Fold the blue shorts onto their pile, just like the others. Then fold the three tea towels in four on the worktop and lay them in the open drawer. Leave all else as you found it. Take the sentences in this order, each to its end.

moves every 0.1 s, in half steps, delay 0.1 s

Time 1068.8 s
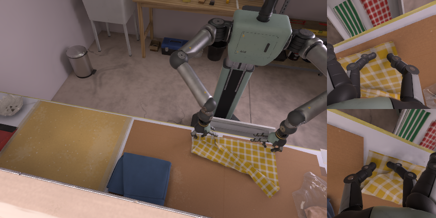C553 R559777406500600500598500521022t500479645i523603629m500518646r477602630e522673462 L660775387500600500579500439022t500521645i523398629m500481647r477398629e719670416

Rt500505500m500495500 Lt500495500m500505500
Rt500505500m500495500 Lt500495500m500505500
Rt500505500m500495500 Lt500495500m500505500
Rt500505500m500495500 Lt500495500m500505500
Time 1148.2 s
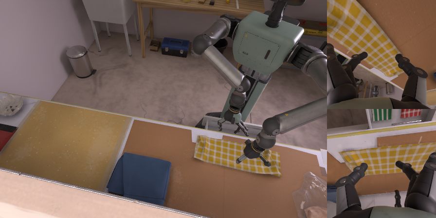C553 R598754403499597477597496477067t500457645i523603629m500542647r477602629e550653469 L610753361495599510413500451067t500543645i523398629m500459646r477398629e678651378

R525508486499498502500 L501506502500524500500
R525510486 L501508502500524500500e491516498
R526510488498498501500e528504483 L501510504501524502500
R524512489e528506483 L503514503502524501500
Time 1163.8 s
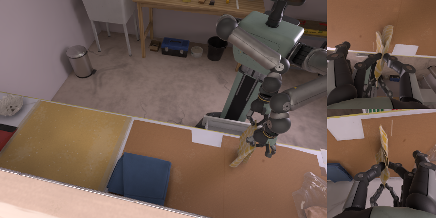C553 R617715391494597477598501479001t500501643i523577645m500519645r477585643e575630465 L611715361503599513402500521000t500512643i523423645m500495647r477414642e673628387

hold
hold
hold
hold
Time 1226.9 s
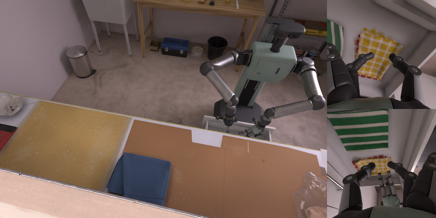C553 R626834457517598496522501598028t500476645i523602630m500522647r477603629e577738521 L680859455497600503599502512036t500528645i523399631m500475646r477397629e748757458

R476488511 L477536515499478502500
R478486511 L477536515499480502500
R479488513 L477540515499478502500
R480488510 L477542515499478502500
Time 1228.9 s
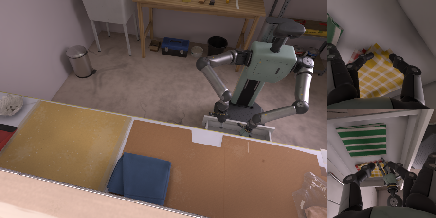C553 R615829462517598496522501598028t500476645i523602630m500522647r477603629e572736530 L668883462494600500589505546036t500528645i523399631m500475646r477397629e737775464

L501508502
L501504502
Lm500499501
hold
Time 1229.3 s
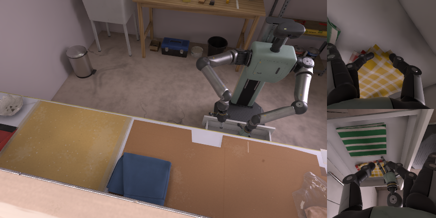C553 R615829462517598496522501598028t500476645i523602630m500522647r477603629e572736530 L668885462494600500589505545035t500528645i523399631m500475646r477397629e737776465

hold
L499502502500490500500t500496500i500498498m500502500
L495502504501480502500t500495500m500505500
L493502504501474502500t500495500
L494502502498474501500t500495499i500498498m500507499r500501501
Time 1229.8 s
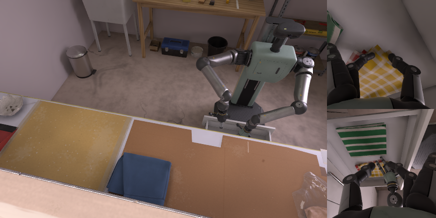C553 R615829462517598496522501598028t500476645i523602630m500522647r477603629e572736530 L667885462493600500584506554029t500524645i523400631m500478646r477397629e737777465

L497502503498482501500t500486496i500501500m500520493r500505504
Lt500479492i500504503m500530487r500506505
Lt500485494i500506505m500520491r500506505
L502498499t500493498i500505504m500505499r500506505
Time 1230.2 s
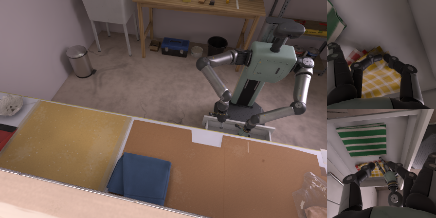C553 R615829462517598496522501598028t500476645i523602630m500522647r477603629e572736530 L666885463493600499578506562000t500511641i523407637m500498639r477403634e737779466

Lt500511504i500491493m500482507r500495496
Li500491492r500493494
Lm500485505
Li500493494m500491503
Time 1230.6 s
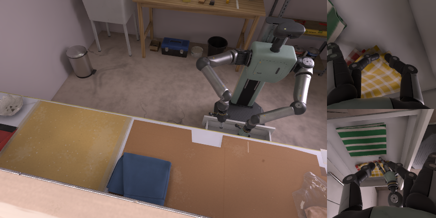C553 R615829462517598496522501598028t500476645i523602630m500522647r477603629e572736530 L666885463493600498578506562014t500517644i523403634m500485645r477399631e737779466

Lt500505501i500495495m500493502
Lt500505501i500497497m500494502
Li500498498
Lt500504501m500495501
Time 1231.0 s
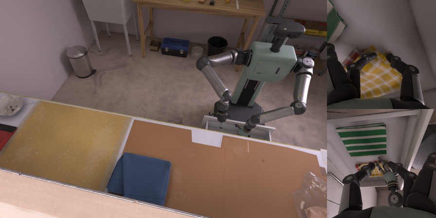C553 R615829462517598496522501598028t500476645i523602630m500522647r477603629e572736530 L666885463493600498578506562022t500521644i523399630m500481646r477397629e737779466

L501500502500496500500t500500501m500500501
L499500502501484502500t500496499i500501501m500508498r500501501
L497500503499474502500t500486495i500506505m500521491r500506505
L496500501499466502500t500478490m500532483
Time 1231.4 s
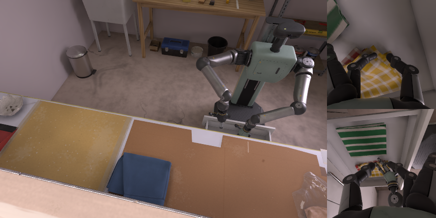C553 R615829462517598496522501598028t500476645i523602630m500522647r477603629e572736530 L666885463493600498573507568018t500519644i523398629m500484646r477398629e737779466

L495498504498468501500t500482493i500506505m500524488r500506505
L499498502500482500500t500507503i500496497m500486507r500496497
Lt500508504
hold
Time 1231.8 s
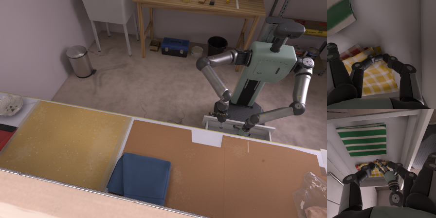C553 R614829462517598496522501598028t500476645i523602630m500522647r477603629e572736530 L665885463493600496559507580001t500512642i523400632m500494642r477400632e737782467

Lt500504502
Lm500497501
Lt500502501
L500496500m500498501
L500490500t500502501m500498501
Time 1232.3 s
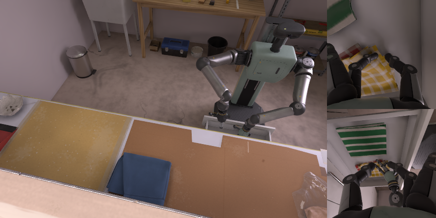C553 R615829462517598496522501598028t500476645i523602630m500522647r477603629e572736530 L665885463493600496560507580015t500517645i523398630m500485646r477398630e737782467

L499484496500504500500
L493482492502518499500
L486486489503530497500t500500499m500500499
L485494490505530494500
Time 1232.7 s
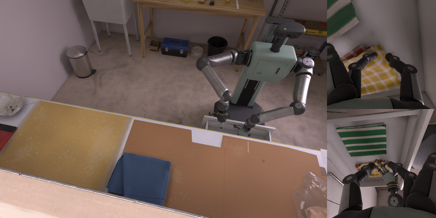C553 R615829462517598496522501598028t500476645i523602630m500522647r477603629e572736530 L663882461493600498567506574018t500518645i523398630m500483647r477398630e736780466

L486502489505524494500
L492508494501514498500
L499512498
L502510501m500500501
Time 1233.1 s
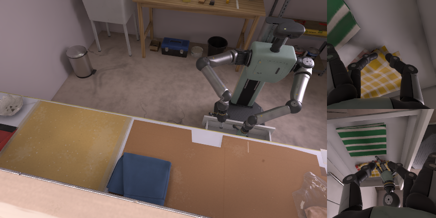C553 R614829462517598496522501598028t500476645i523602630m500522647r477603629e572736530 L661884460496600501577502563017t500518644i523398630m500483646r477398630e729779469

L502506501
L501504502t500500501
hold
hold
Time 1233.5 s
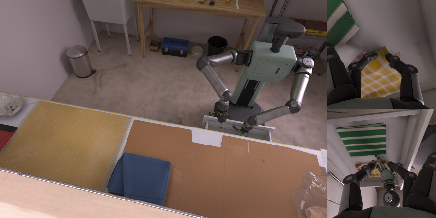C553 R615829462517598496522501598028t500476645i523602630m500522647r477603629e572736530 L661884460496600501577503564017t500518645i523398630m500484646r477398630e729779469

hold
L502498501505500494500
L502494499510500491500
L503494503
L508498506501500498500m500499500
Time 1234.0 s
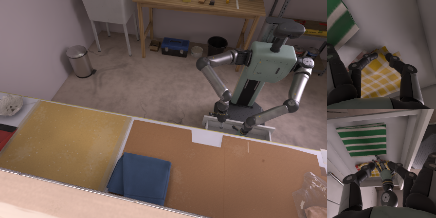C553 R614829462517598496522501598028t500476645i523602630m500522647r477603629e572736530 L661884460500600505577497564017t500518645i523398630m500484647r477398630e726779470

L510500507
L511500509e503496497
L511500509
L512500507
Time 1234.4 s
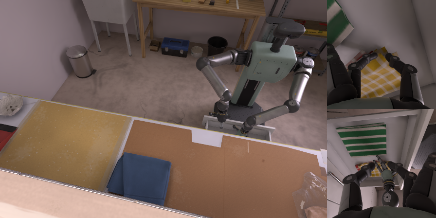C553 R615829462517598496522501598028t500476645i523602630m500522647r477603629e572736530 L663884461500600505577497563018t500518645i523398630m500483647r477398630e727778470

L512502507
L513500509
L513500509m500501500
L512500507
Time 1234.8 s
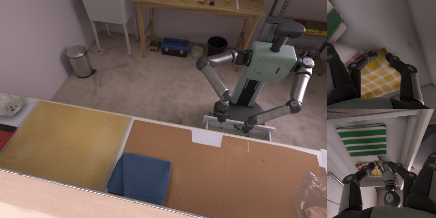C553 R615829462517598496522501598028t500476645i523602630m500522647r477603629e572736530 L666884463500600505577497563018t500518645i523398630m500483647r477398630e730779468

L508500506
hold
hold
L501492502
L502486501
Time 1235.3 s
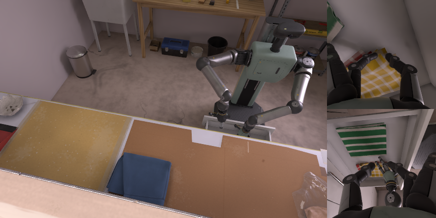C553 R615829462517598496522501598028t500476645i523602630m500522647r477603629e572736530 L666884463500600505577497564018t500518645i523398630m500483646r477398630e731779468

L502480499499506504500
L502478501500510508500
L503484503500508506500
hold
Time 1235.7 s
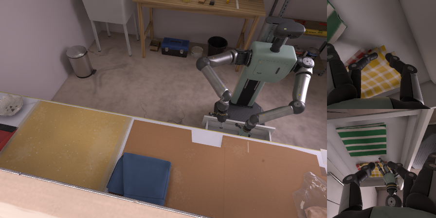C553 R615829462517598496522501598028t500476645i523602630m500522647r477603629e572736530 L666881464497600505580499560017t500518645i523398630m500484647r477398630e734777466

hold
hold
L505498503501504502500t500503500m500497500
L509498504501510504500t500506500m500493500
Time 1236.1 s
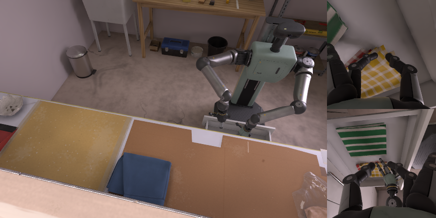C553 R614829462517598496522501598028t500476645i523602630m500522647r477603629e572736530 L667880464497600505581500559017t500518645i523398630m500484647r477398630e735776465

L512498505501514504500t500510500m500490500
L512498505502516506500
L510498507500516506500
L512498507500516506500
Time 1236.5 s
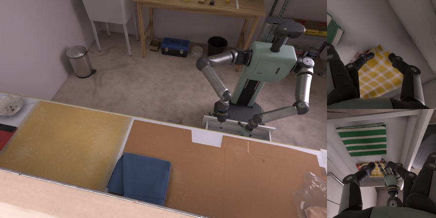C553 R615829462517598496522501598028t500476645i523602630m500522647r477603629e572736530 L669880465493600506587503550035t500527645i523398630m500474647r477398630e739776464

L512498505502514506500
L509498504501512504500
L505498503
hold
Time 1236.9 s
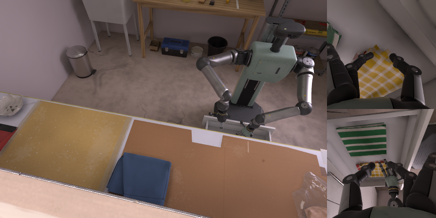C553 R615829462517598496522501598028t500476645i523602630m500522647r477603629e572736530 L671880466491599507591505541038t500528645i523398630m500473647r477398630e743776463

hold
L502502499
L502506499
L500510500
L499512498502500499500
